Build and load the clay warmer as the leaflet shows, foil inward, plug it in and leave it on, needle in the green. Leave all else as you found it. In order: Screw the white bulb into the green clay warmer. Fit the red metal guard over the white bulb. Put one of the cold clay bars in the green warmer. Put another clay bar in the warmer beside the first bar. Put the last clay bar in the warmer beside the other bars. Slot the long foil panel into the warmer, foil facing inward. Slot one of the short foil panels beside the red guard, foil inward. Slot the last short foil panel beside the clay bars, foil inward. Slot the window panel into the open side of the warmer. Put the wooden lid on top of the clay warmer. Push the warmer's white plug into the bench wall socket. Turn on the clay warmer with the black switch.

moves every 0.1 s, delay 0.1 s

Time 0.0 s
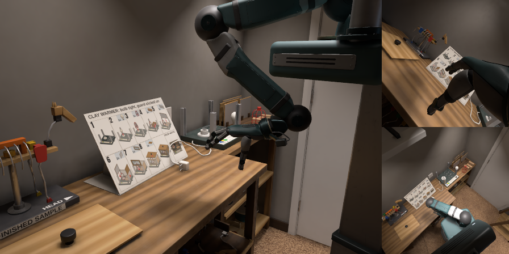C515 R522577452454588511416453529096t515488623i521606624m504606625e511481460

hold
B500500498
B500500493
B500500485
B500500477
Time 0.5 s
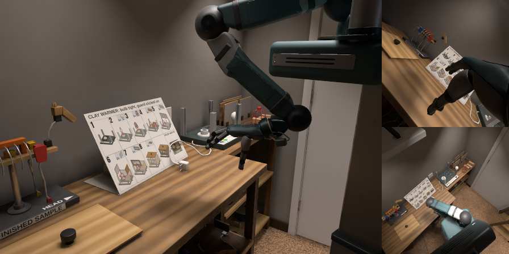C515 R522577453455588512417453530096t515488623i521606624m504606625e511481461

B500500470
B500500463
B500500457
R500500501 B500500450
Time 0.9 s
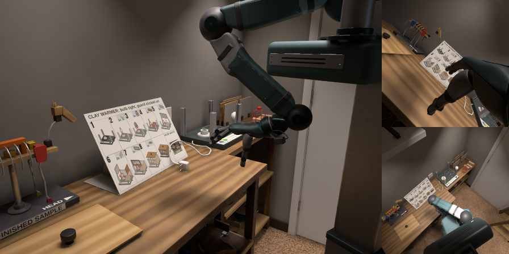C515 R526577461456588516421453539096t515488623i521606624m504606625e516481470

B500500444
B500500438
B500500434
R501500500 B501500429
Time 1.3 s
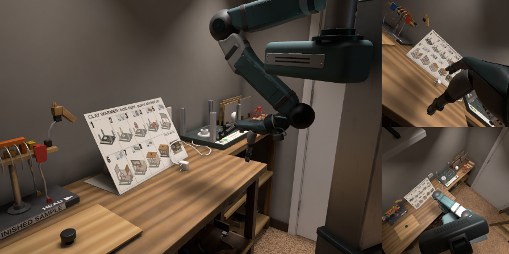C515 R534577474460588524429453552096t515488623i521606624m504606625e525481485

B501500425
B500500421
B500500418
B500500416
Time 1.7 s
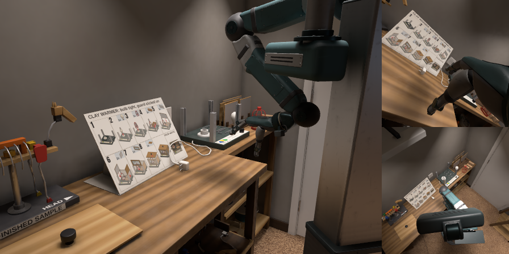C515 R547577488466588533442453567096t515488623i521606624m504606625e541481500

B500500414
B500500413
B500500413
B500500413
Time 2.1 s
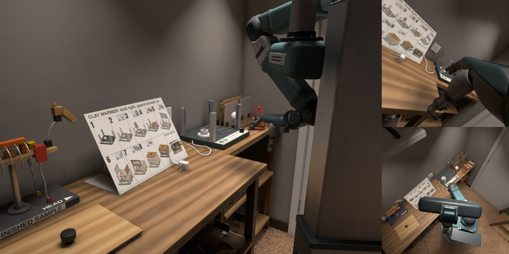C515 R565577499476588540461453579096t515488623i521606624m504606625e563481513

B500500415
B501500416
B501500418
B500500420
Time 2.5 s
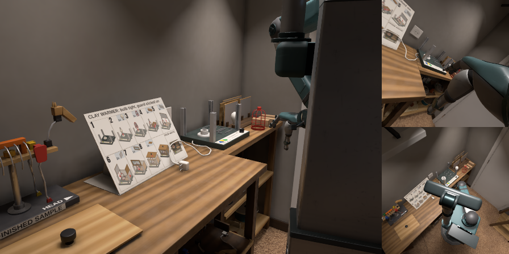C515 R585577506486588545482453587096t515488623i521606624m504606625e586481520

B500500424
B500500429
B500500434
B500500438
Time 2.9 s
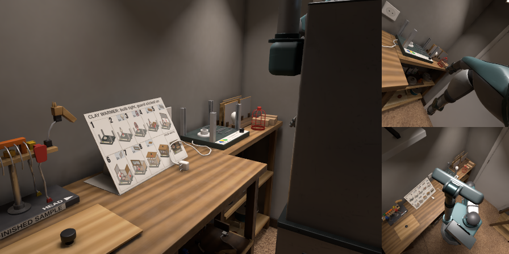C515 R602577507496588547500453588096t515488623i521606624m504606625e606481520

B500500444
B500500450
B500500457
B500500463
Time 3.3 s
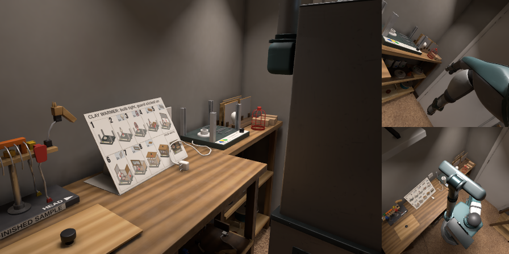C515 R615577506503588547514453587096t515488623i521606624m504606625e621481519

B500500470
B500500477
B500500485
R499500500 B500500492
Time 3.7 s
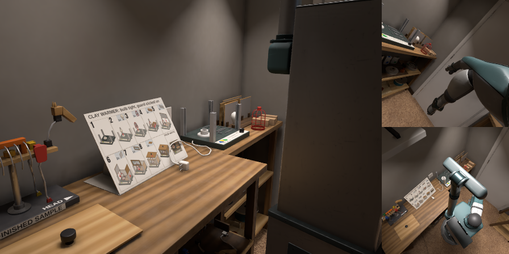C515 R621577505506588546520453586096t515488623i521606624m504606625e627481517

B503500499
B508500506
B515500512
B523501518
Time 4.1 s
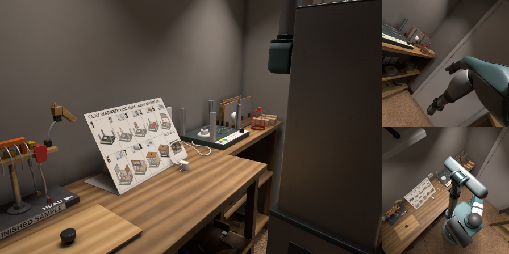C515 R622577507506588547519453586096t515488623i521606624m504606625e628481519

R501500501 B531501524
B538501529
B544501532
B551502538
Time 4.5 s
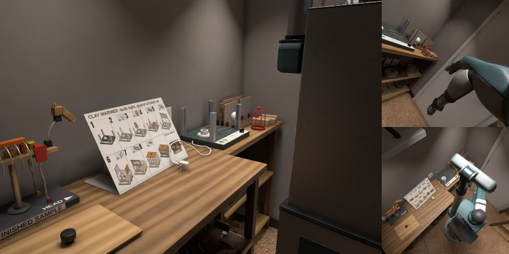C515 R626577519502588547512453588096t515488623i521606624m504606625e631481532

B556502542
B561503545
B565503548
B569503551
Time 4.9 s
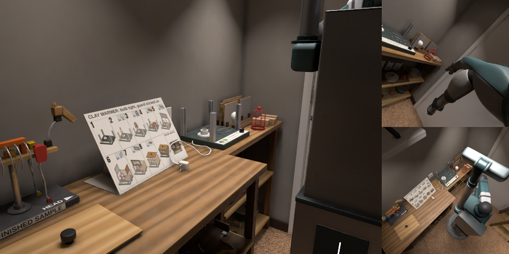C515 R630577540496588547500453588096t515488623i521606624m504606625e634481553

R499500500 B572503552
B573504554
B574504556
B574504555
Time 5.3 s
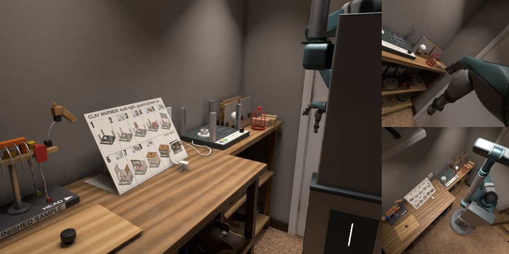C515 R632577566488588545486453587096t515488623i521606624m504606625e633481580

B573504553
B572504553
B569504551
B566503548
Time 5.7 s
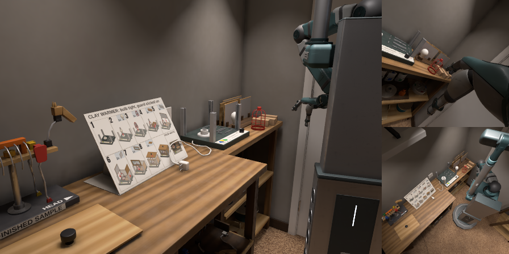C515 R629577592481588543472453584096t515488623i521606624m504606625e629481605

B562503544
B557503542
B552503539
B546502533
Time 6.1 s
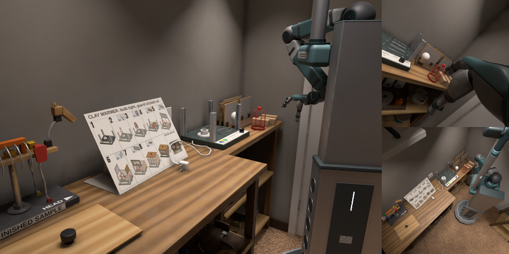C515 R624577612476588540462453580096t515488623i521606624m504606625e622481625

B540502527
B533501523
B525501517
R501500499 B517501512
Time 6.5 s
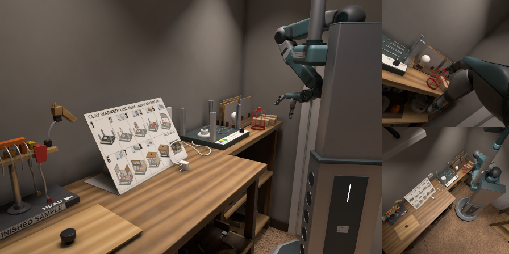C515 R621577624473588538456453577096t515488623i521606624m504606625e617481637

B510501507
hold
R500499500
hold
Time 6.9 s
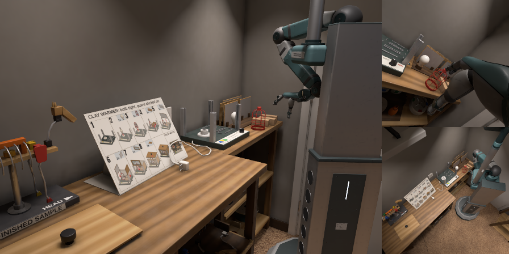C515 R620577626473588538456453576096t515488623i521606624m504606625e617481639

hold
hold
hold
hold
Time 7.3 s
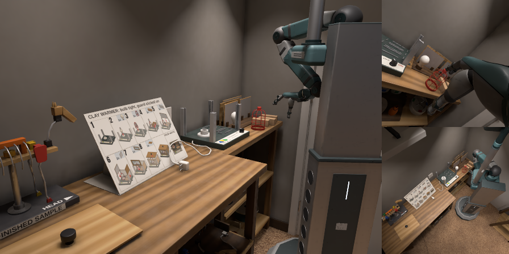C515 R620577626473588538455453576096t515488623i521606624m504606625e617481639

hold
R491492506499495493500t500510501i500490501m500489500 B500500500
R480482512498489485500t500506502i500496501m500498500
R472475516498485480500t500526504i499483503m500490500
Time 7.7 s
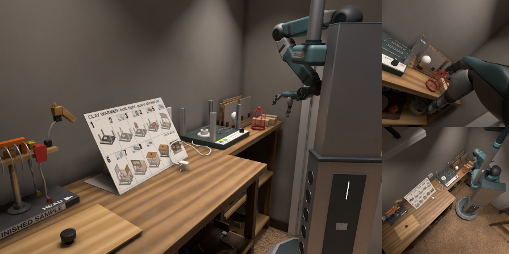C515 R616574628479591535445459573090t515494625i521599626m504600625e614469638

R479481511499488485500t500504500i500496500m500495500
R491490504t500500499i500498499m500496500
Ri500503499m500498500
Rt500504500i500497500m500496500
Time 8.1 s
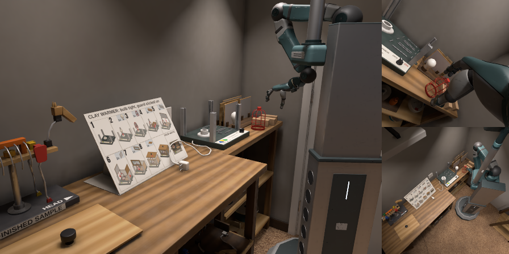C515 R611569631488594532433468567081t515499625i521595626m504596625e611453635

Rt501529499i500481500m500488499
R498500501500499499500t500507501i500496501m500497500
R490496506501494494500t500492499i500506499m500503500
R480492512501488488500
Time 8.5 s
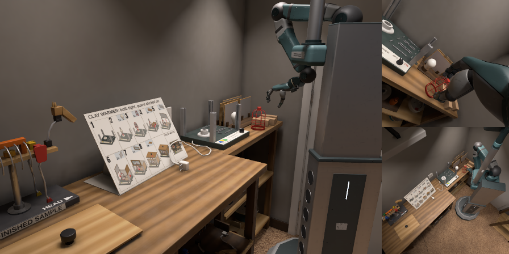C515 R610568632490594532430470565064t515510626i521588627m504590625e611450634

R469488517502482481500m500504500
R462485521502478477500
R459481522502476476500
R459479522501475476500
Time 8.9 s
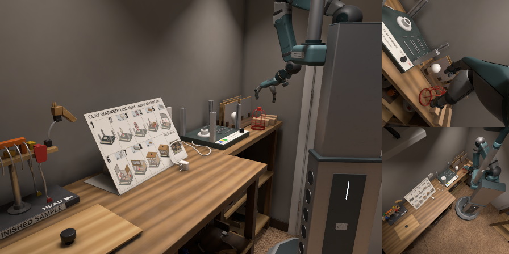C515 R596563641509593535408494539079t515500625i521594625m504594625e611427623

R460476521499475476500
R460472521498475476500
R461468520496474476500
R463465519494474476500
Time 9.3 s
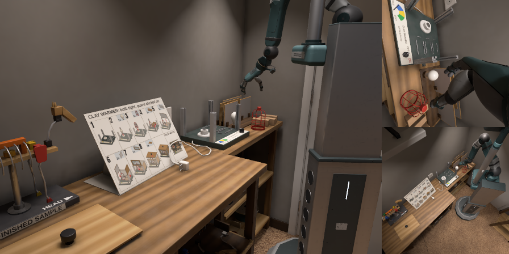C515 R580551651526588541404527503079t515500625i521594625m504594625e615412612

R463462519492475477500
R464460520491475477500
R465458520489475478500
R467459519488476480500
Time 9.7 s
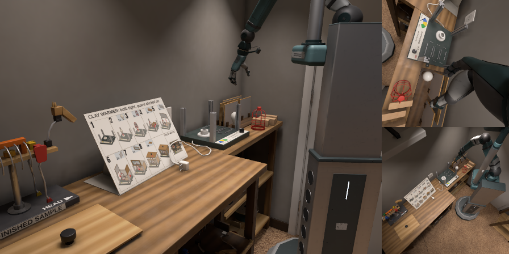C515 R565534659539582542424554465079t515500625i521594625m504594625e613412610

R474467515490481485500
R483478510493487490500
R493490505496494495500
R499497502
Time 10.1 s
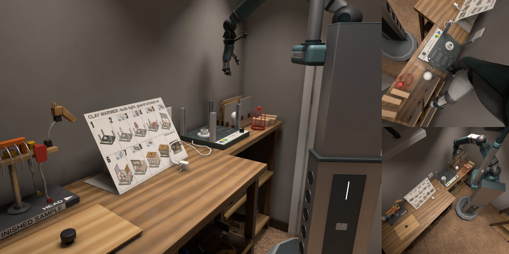C515 R557524664543580542443560445079t515500625i521594625m504594625e608419613

R501500500500500500500
hold
hold
R500503500
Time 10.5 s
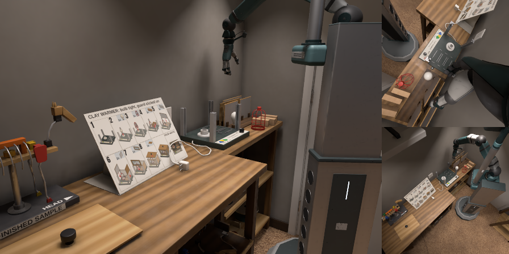C515 R557524664543580542443560444079t515500625i521594625m504594625e608419613

R500507500e500508500
R500513500e500515500
R501519500e500520500
R500523500e499522501
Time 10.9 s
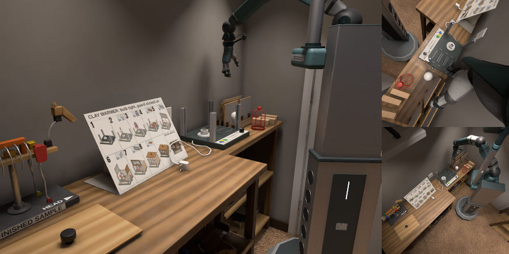C515 R557529664543580542443560444079t515500625i521594625m504594625e608424613

R500528500e498525502
R500525500e499524501
R501523500e500523500
R501521500e500522500
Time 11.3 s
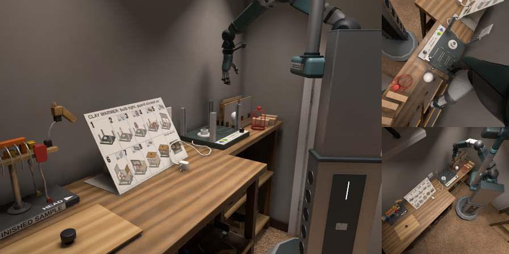C515 R557540664543580542443560444079t515500625i521594625m504594625e607434613

R501521500e500522500
R500521500e500522500
R500522500e500523500
R500523500e500523500
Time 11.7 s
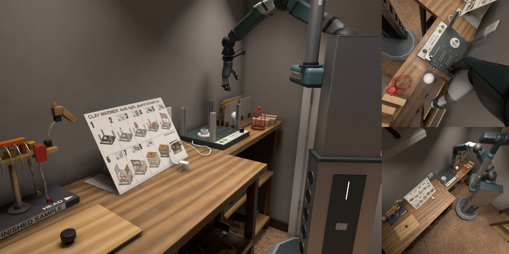C515 R557549664543580542443560444079t515500625i521594625m504594625e607444613

R500522500e500523500
R500523500e500523500
R500522500e500523500
R501523500e500523500
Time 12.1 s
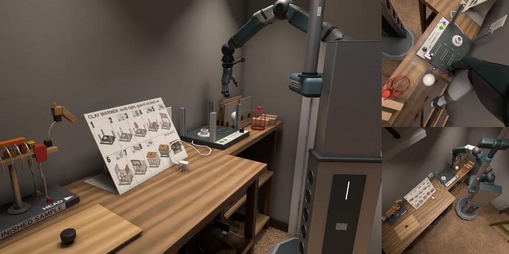C515 R557559664543580542443560444079t515500625i521594625m504594625e607454613

R501523500e500523500
R500523500e500523500
R500522499e500523500
R500521499e500522500
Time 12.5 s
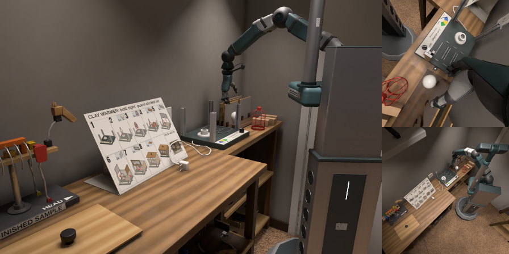C515 R557569664543580542443560444079t515500625i521594625m504594625e607463613

R500517500e501520499
R500512500e501515499
R501506500e501508500
hold
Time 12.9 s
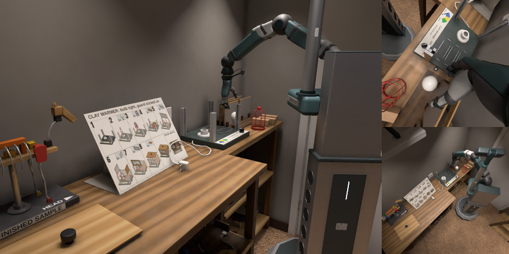C515 R557574664543580542443560444079t515500625i521594625m504594625e608470612

hold
hold
hold
R501509500
R502519499
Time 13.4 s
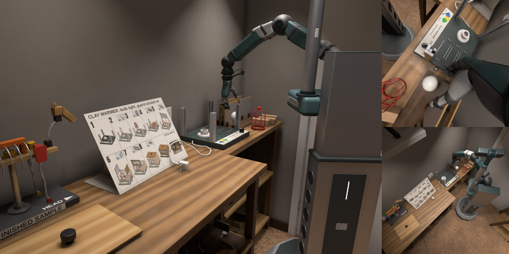C515 R557575664543580542443560445079t515500625i521594625m504594625e608470613

R504529499
R505533499
R507531501
R508526504
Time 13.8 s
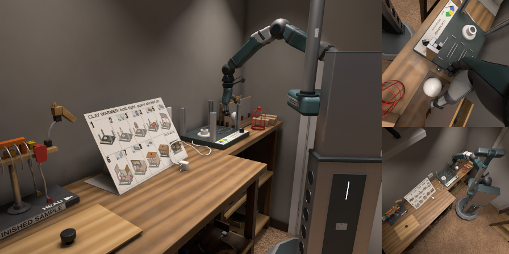C515 R559588664543580542443560445079t515500625i521594625m504594625e605475615

R509522507
R509519508
R507513507
R505508504
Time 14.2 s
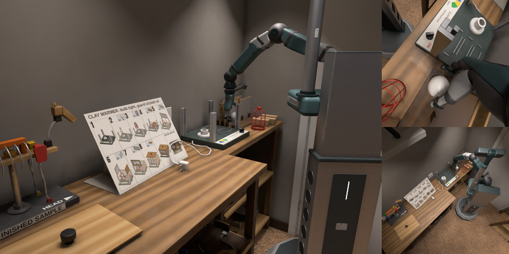C515 R563596667543580542443560444079t515500625i521594625m504594625e605480619

R503504502
hold
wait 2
Rt500503500i500495500m500495500
hold
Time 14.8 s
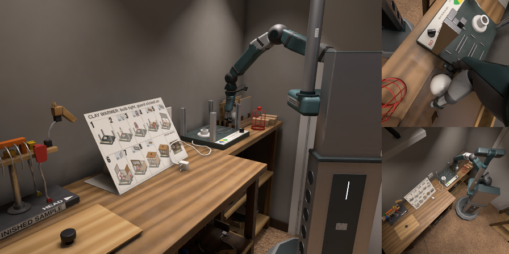C515 R563597667543580542443560445079t515500625i521594625m504594625e605480619

Rt500503500i500495500m500495500
Rt500503500i500495500m500495500
Rt500503500i500495500m500495500
Rt500503500i500495500m500495500
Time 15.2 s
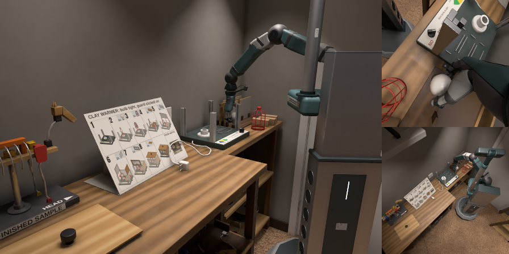C515 R563597667543580542443560445068t515504625i521587625m504587625e605480619

Rt500503500i500495500m500495500
Rt500503500i500495500m500495500
Rt500503500i500495500m500495500
Rt500503500i500495500m500495500
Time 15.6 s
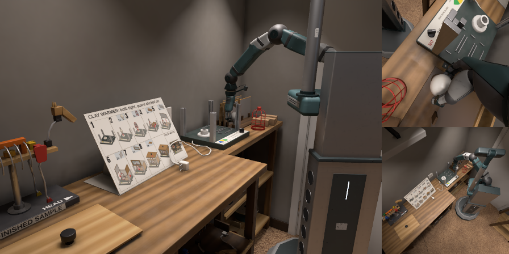C515 R563597667543580542443560445060t515507625i521581625m504581625e605480619

Rt500499500i501500500m500495500
Ri500499500m500499500
Rt500506500i500497500
Rt500512499i500493499m500498499
